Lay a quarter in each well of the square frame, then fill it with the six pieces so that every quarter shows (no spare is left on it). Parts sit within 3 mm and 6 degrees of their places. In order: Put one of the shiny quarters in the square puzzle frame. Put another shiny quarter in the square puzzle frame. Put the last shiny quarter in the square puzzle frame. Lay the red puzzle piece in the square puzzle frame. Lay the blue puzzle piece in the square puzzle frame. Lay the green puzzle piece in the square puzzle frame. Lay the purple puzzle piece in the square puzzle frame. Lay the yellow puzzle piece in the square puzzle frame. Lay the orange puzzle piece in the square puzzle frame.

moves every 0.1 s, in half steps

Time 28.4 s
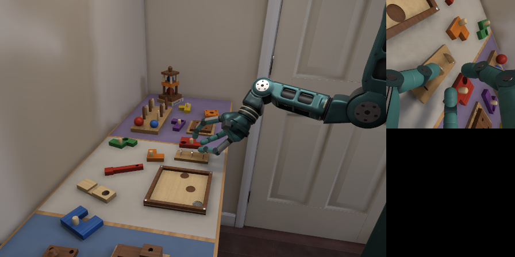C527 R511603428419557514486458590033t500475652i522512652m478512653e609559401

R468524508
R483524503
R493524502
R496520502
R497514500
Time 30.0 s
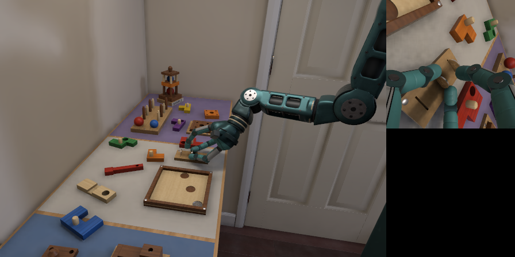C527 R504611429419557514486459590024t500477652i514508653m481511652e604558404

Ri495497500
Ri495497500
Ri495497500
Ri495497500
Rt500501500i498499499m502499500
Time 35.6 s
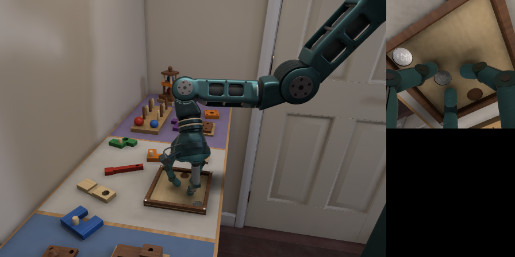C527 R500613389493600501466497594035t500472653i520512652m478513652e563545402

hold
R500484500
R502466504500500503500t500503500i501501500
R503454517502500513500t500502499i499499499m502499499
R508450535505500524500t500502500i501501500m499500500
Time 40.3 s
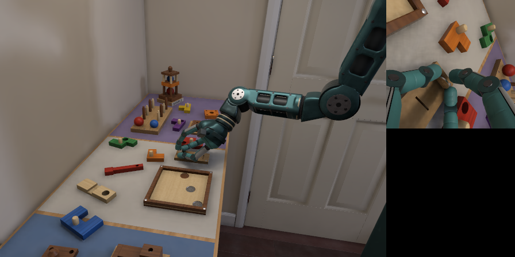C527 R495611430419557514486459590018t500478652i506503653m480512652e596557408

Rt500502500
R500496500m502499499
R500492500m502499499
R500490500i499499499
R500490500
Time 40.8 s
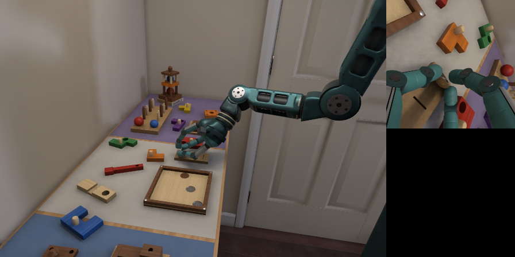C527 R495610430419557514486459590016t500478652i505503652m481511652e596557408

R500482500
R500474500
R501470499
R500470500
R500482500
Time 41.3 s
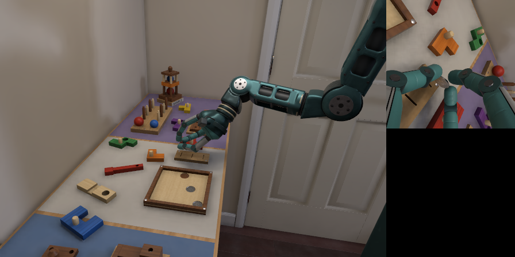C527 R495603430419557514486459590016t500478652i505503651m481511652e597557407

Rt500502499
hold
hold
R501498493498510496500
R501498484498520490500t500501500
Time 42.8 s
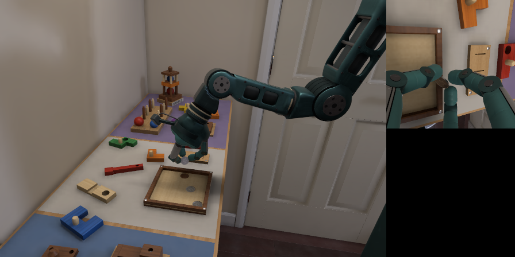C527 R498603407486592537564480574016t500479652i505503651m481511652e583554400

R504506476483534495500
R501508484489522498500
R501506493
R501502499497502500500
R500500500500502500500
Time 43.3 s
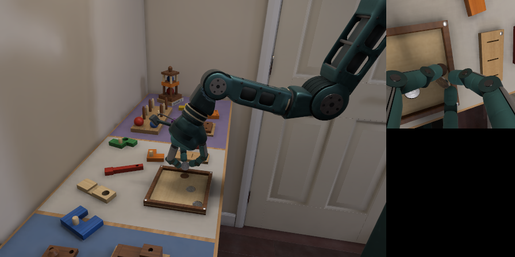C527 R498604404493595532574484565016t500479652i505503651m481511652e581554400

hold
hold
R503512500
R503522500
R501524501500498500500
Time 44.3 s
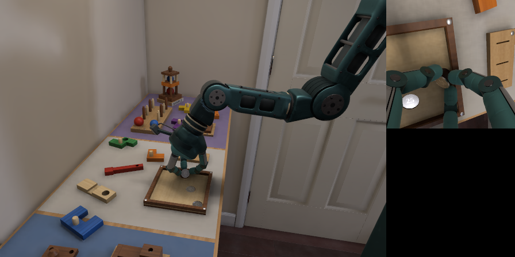C527 R499611404493594532574483566016t500479652i505503651m481511652e581554400

R500504500
hold
Rt500501500m501500500
Rt500499500i501500500m499500500
Rt500498500i501501500m499501500
Rt500497500i502501500m498501500
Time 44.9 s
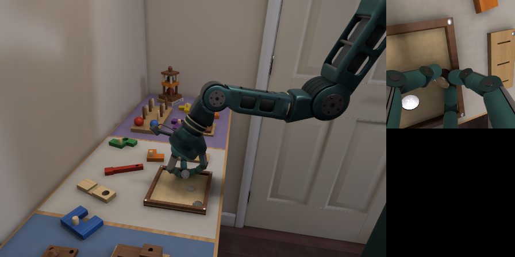C527 R498612404493594532574483566018t500477653i505503651m480511652e581554400

Rt500497500i503502500m497501500
Rt500496500i508505501m496503500
Rt500498500i513508501m497502500
Rt500501500i513507501m499500500
Rm502499500
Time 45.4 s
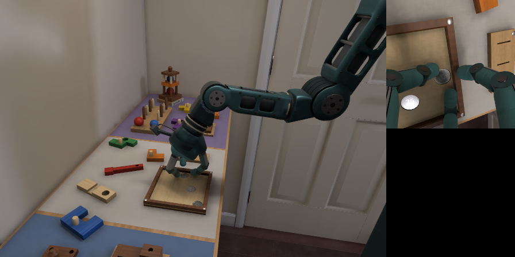C527 R498612404493594532574483566032t500475653i518510652m477513652e581554400

Rt500501500i505503501
hold
hold
R500484500
R502468504501500501500t500503500i497499500m502499500
R508458518509496503500t500502499i498499499
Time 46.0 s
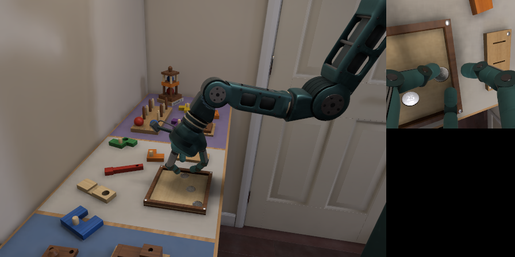C527 R498608405492594532574483566032t500476653i521512653m479512652e582554400

R517460535519492504500t500502499i497498499m502499499
R524468553530488506500t500501500i499500500m501500500
R527480567537484510500t500501500i498499500m501499500
R529490571539482512500t500501500
R529498571540484513500t500501500i500500501
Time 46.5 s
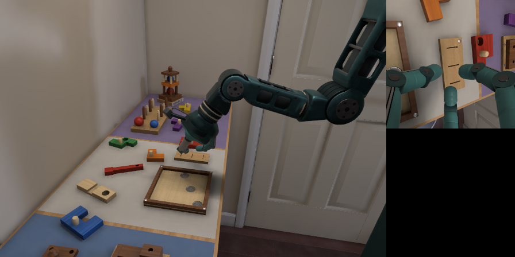C527 R504600420480581555567471568026t500478652i518510652m481511652e593557401

R529500566537484513500i499499500m501499500
R524500556530486512500i501500500
R517502543522490509500
R511502529516494507500
R506502514
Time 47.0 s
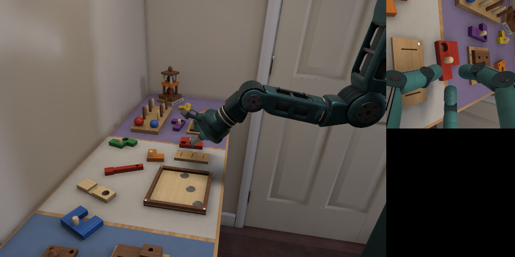C527 R509600434465563570563461567025t500479652i518511652m482510652e606558401

hold
R500500500501500501500
hold
hold
R492506514
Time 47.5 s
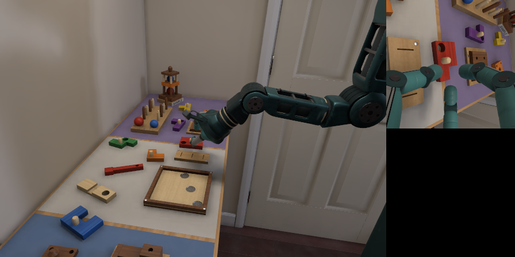C527 R509600435465561571563460566026t500479652i518511652m482510652e607559401

R484514532
R479520543
R477524547
R483524536497502500500
R489524520
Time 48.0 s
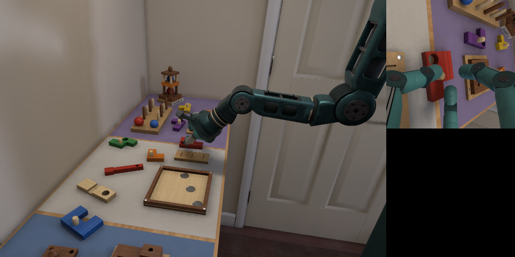C527 R504606445465562571564461566026t500479652i518511652m482510652e600558403

R496524510500500500500
R499522507
R500516503
R500508500
hold
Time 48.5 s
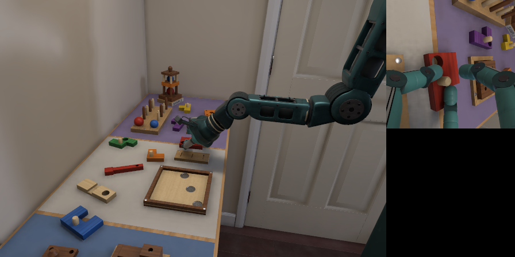C527 R503610447465562571564461566025t500479652i518511652m482510652e598558403

R500502500
Rt500501500i498499500m502499500
Rt500503500i496498500m503498500
Rm504498500
Rt500503501i496498500m504498500
Rt500503501i496498500m504498500
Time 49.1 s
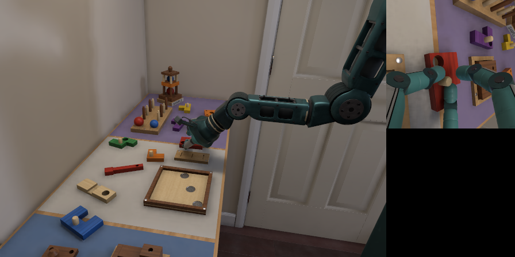C527 R503611447465562570564461566018t500483652i515509652m485508652e598558403

Rt500504500i496498500m504498500
Rt500501499i499499499m501499499
Rt500503498i496498497m505497497
Rt500505497i494497496m508496495
R500492500m507496496
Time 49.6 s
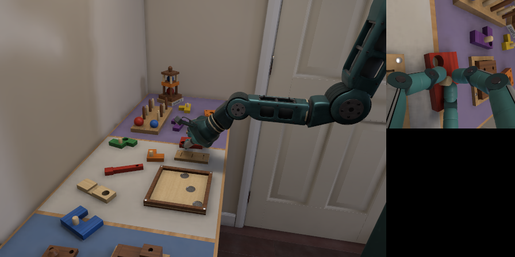C527 R503610447465562570564461566009t500485652i508505649m488507651e598558403

R500482500t500506497i496498498
R500472500t500506498m507496497
R500462500
R500458500i498499499
R500460500
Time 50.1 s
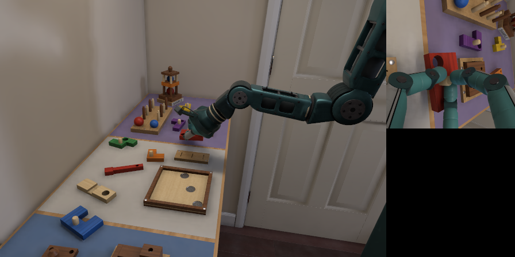C527 R503601447465562570564461566008t500485652i507504649m488507652e599558403

R500474500t500506497m508495496
hold
hold
Ri498498499
R499498499t500507497i497498499
R501492490500494500500m508494496
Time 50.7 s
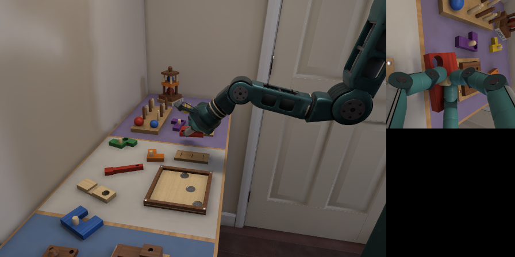C527 R503599447465562570564461566008t500485652i506504649m488507652e599558403

R502486480501484501500
R506486462501472501500
R507490446500464500500t500505497i499499499m507495496
R507492435501456501500t500505498i500499500m506496497
R508496428501450501500m506495497
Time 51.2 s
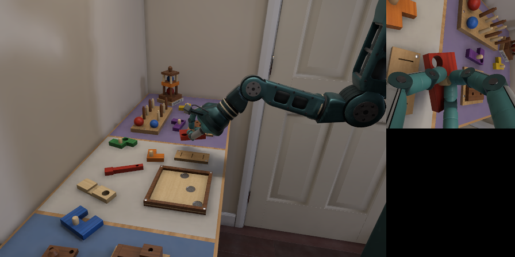C527 R504596434447561559543460581008t500485652i506504649m488507652e607559401

R508500428501448501500i499499499m506495496
R508500428500448503500t500506497i498498498m507494495
R506500426499448501500t500507497i497498498m508494495
R505502428500448500500t500508496i497498498m508493495
R505500428500448503500i497498498m508493495
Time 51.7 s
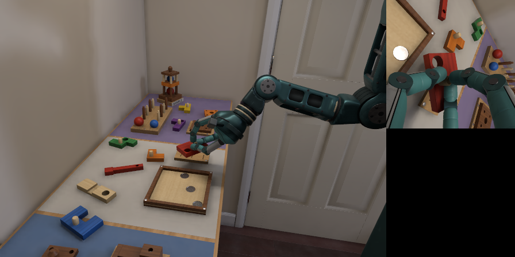C527 R506596415426560530505460592007t500485652i506504649m488507652e614558400

R505500428500448503500i497498498m508493495
R505500428499448501500m508493495
R503502426499448501500m508493495
R503504426499448501500m508493495
R502506431500450500500t500504498i501500500m505495497
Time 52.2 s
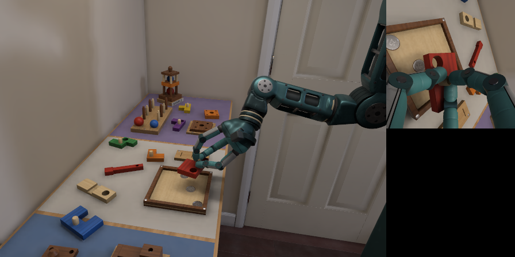C527 R508596392419558487458460582007t500485652i506503648m488507652e611559400

R502514442500456500500t500505498i500499500m506494497
R501522455499466501500i501499500m505495497
R501530476499482501500i500499500m505495497
R500532494i500499500m505494497
R501520501i500499500m505494497
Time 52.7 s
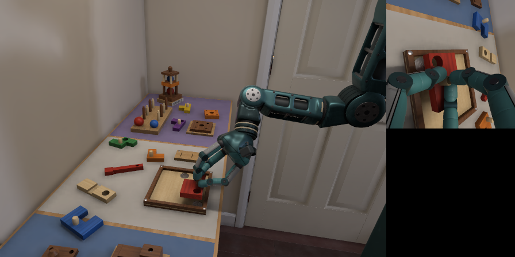C527 R508603381425557467440460569008t500485652i507504649m488507652e606558401

R501506501i500499499m505494496
Ri499499499m506494496
Rt500506497i499498499m506494496
Ri499498500m506493496
R501506501500500503500i499498500m506493496
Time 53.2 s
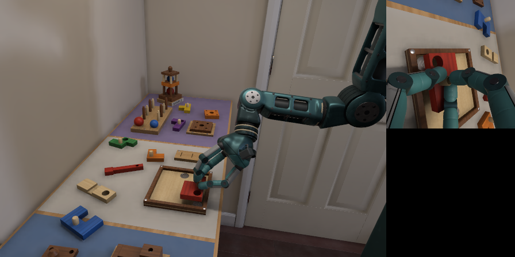C527 R508603381425557467440460569008t500485652i506504648m488507652e606559401

R501510501i499498500m506493496
R501512501500500503500i499498499m506493496
R500508500i499498499m506493496
R500508500t500507497i499498499m506493496
R500508500i499498499m506493496
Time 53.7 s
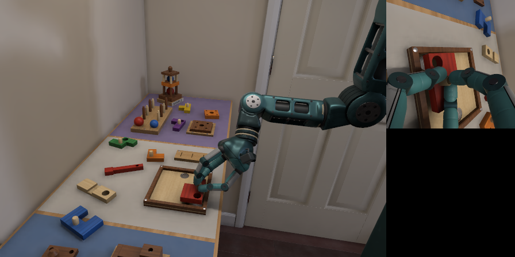C527 R508606381423555467441458569007t500485652i506504649m488507652e607559401

R501508499i499498499m506493496
R503506497i499498499m506493496
R504506496i499498499m506492496
R504506496i500498500m506492496
R504508496i500498500m506492496
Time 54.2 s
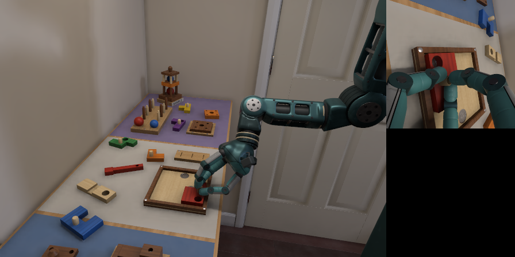C527 R509608381423555467441458569007t500485652i506504649m488507652e607559401

R503508497i500498500m506492496
R501506499i499498499m506492496
Ri498498498m508491495
Rt500507496i497497498m508491495
Ri498497498m508491495
Rt500505497i498498499m506493496
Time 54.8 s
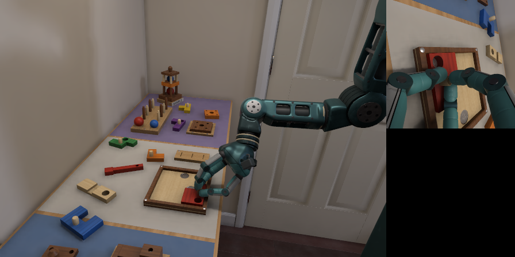C527 R509609381423555467441458569007t500486651i506504649m488507652e607559401

Rt500502500i499499500m502498499
Rt500499500i501500500m499500500
Rt500499500i501501500m499501500
Rt500498500i502501500m498501500
Rt500497500i503501500m498501500
Rt500496500i504502500m497502500
Rt500495500m496502500
Rt500495501
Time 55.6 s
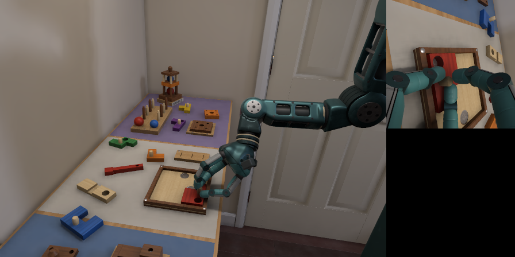C527 R509609380423555467441458569014t500483651i510506649m485509651e607559401

Rt500495501m496502500
R501500499t500495502m496502501
R501488499
R499472499t500495502m497502502
R486458495500504500500t500499500i502501501m500500501
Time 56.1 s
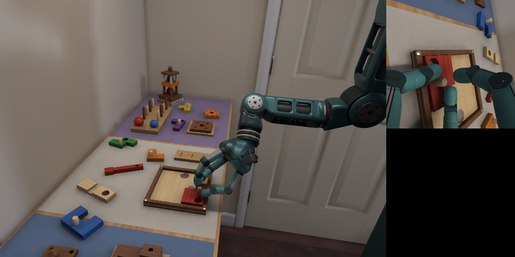C527 R509605380423556468441459569022t500477653i511507649m481511652e608559401

R470452488500506500500t500501500i505503502
R444452478500510500500t500502500i505503503
R424454467500514500500i505503503
R411456460500516500500
R407458459500518500500
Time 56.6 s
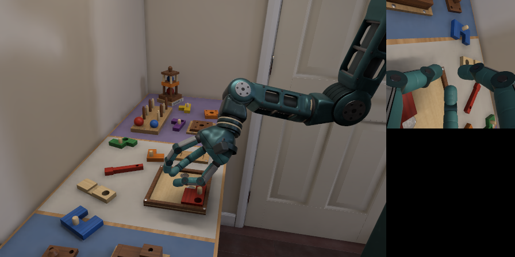C527 R493593373420556476448458575025t500479653i517510652m482511653e596557401

R405458460500518500500
R408458460500518500500
R408458460500518500500
R408460460500516500500
R415464464500516500500
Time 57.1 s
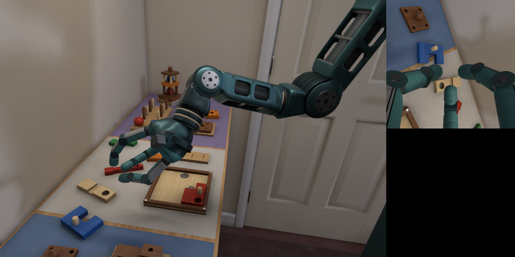C527 R467582362418556490462458582025t500479653i518510652m482510653e572550394

R428468468500514500500
R446474476500510500500
R463482484500506500500
R483492492
hold
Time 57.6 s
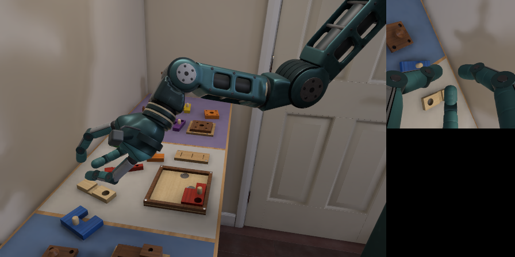C527 R454576356417556497469458585025t500479653i518510652m482510653e560542389

R501500501
hold
hold
hold
R500504500
R500514500e501516501
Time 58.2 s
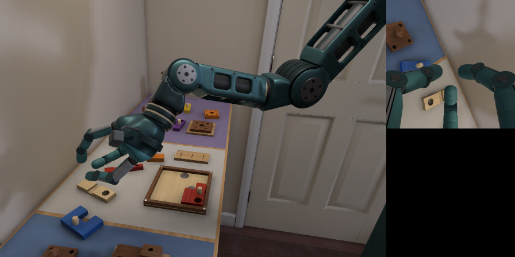C527 R454577356417556497469458585025t500479653i518510652m482510653e560542389

R501530501e501534501
R501544501e501544501
R500552500e501544501
R499550499e500542500
R500544500e500542500
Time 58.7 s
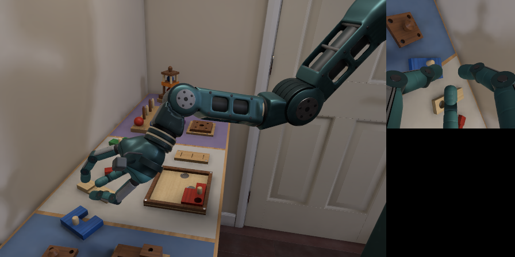C527 R454590356417556497469458585025t500479653i518510652m482510653e560553389

R500540500e500542500
R500540500e501542501
R500540500e500542500
R500534500e500542500
R500520500e500534500
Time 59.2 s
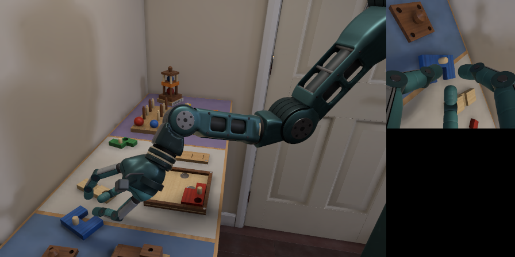C527 R454600356417556497469458585025t500479653i518510652m482510653e560564389

hold
hold
hold
hold
hold
R490506499500506500500
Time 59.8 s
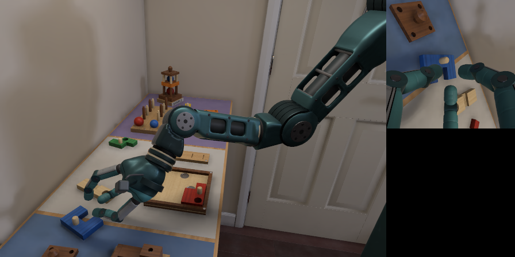C527 R454600356417556497469458585025t500479653i518510652m482510653e560566389

R477510498500512500500
R463514495500518500500
R456518494499522501500
R460520496499520501500
R467520497500516500500
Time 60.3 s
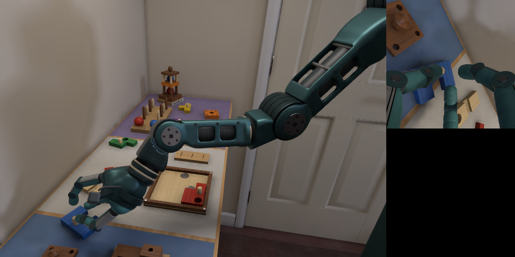C527 R444604355418556510483459589025t500479653i518510652m482510653e552559384

R477518498500510500500
R487520499
R494522500500502500500
R496520502
R499514501
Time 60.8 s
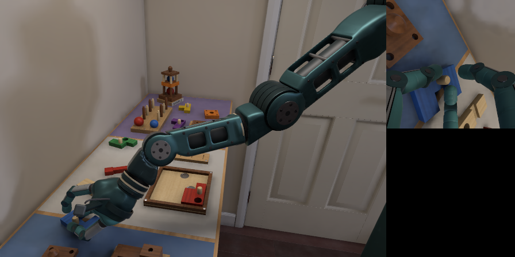C527 R441610355418556515488458590025t500479653i518510652m482510653e546552381

R499506501
hold
Rm499501500
Rt500503500i498499500m502499500
Rt500505500i496498500m504498500
Rt500505500
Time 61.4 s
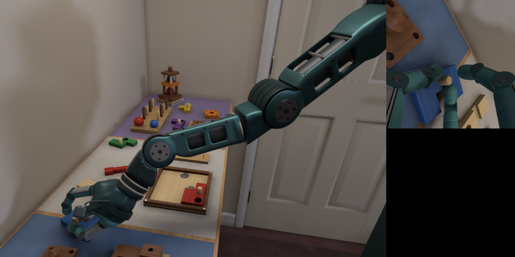C527 R440611355418556515488458590021t500481653i516509653m484509652e546551381

Rt500505500i496497500m504498500
Rt500505500i496498500m504498500
R500500500t500503498i496498498m503498498
Rt500504497i495497497m506497497
R500494500
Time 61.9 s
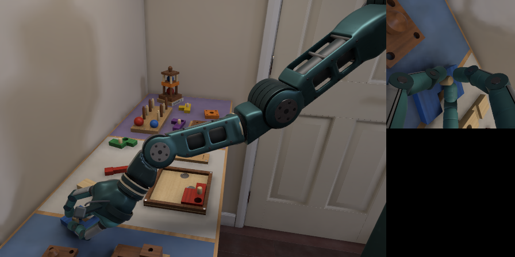C527 R441611355418556515488458590012t500485652i510506651m487508652e546551381

R500484500t500505499i497498499m506497498
R500470500t500505499
R500460500
R501456501t500506497i497498498m508496496
R501460501t500507497i496498498m509495496
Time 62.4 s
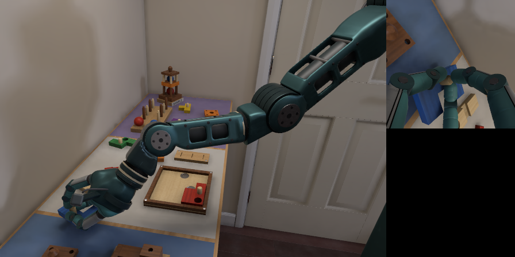C527 R441603355418556515488459590009t500486653i508505650m487507653e548554382

R499476501
hold
Ri498499499m509495495
R500498500
hold
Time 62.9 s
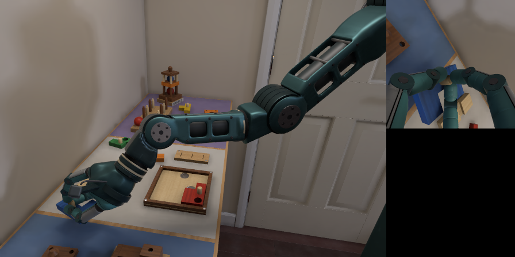C527 R440600355418556515488458590008t500486653i507504650m488507653e548555382

R503498500
R511492505500496500500
R526486511500494500500
R547486523500490500500
R568488533500484503500
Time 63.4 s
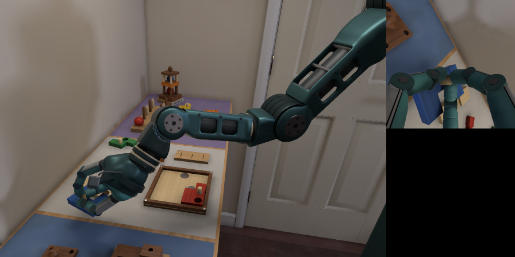C527 R446597358418556511484459590008t500486653i507504650m488507652e554561385

R583492540500480503500t500508496i497498498m509494494
R592496545500478503500i496498498m510493494
R595500545500478503500t500509495i495497497m511493493
R595502545501478501500t500509496m511493494
R592504545501478501500m511493494
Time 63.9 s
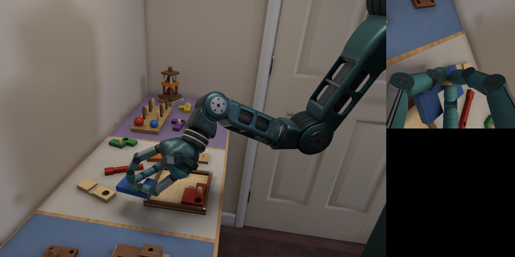C527 R473596371416554492465458584007t500486652i507504650m488507652e576576396

R589508543500478503500m511492494
R576514536499480501500
R557522529500486500500
R532530516
R510532504500498500500t500506497i499500500m508494495
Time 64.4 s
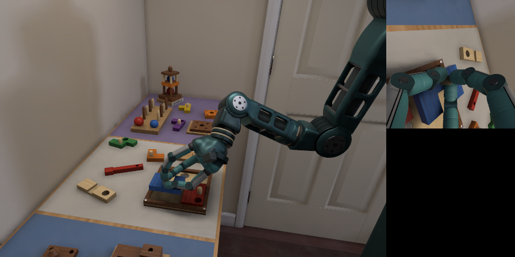C527 R489602378417553481455458579007t500486652i507504649m488507652e592581401

R499520499m508494495
R497508500m508494495
Ri498499499m508494495
Rm508494495
Rm508494495
R501504501500498503500m508494495
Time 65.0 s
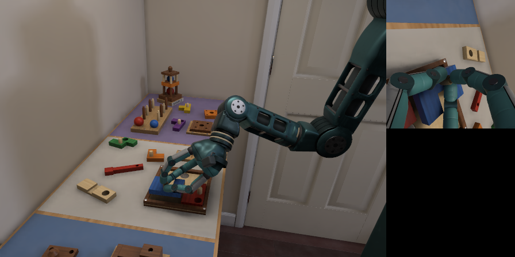C527 R488603378417552481455458579008t500486653i507504650m488507652e592581401

R501510501500498506500m508494495
R501512501499498504500m508494495
R501510501m508494495
R501508501499500501500m508493495
R503506500m508493495
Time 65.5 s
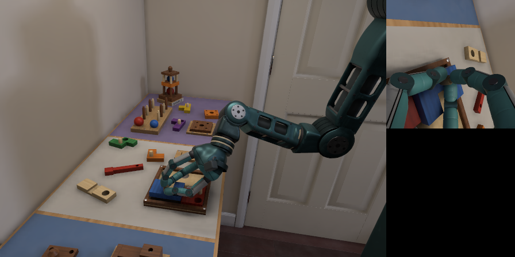C527 R489606378416550479455457579008t500486653i507504650m488507652e594581401

R504506498m508493495
R503508497m508493495
R501510496m508493495
R500508494m508493495
R500508494m508493495
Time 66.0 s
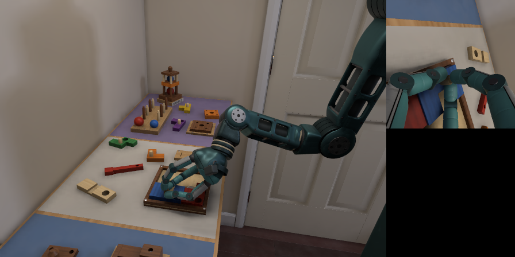C527 R489608377416550479455457579008t500486652i507504650m488507652e595582401

R501508496m508493495
R501506499m508493495
Rt499507497m509493495
Rt499508496i497498498m509492494
Ri495498498m510491494
Rt500507497i496498498m508493495
Rt500502499i499499499m503498498
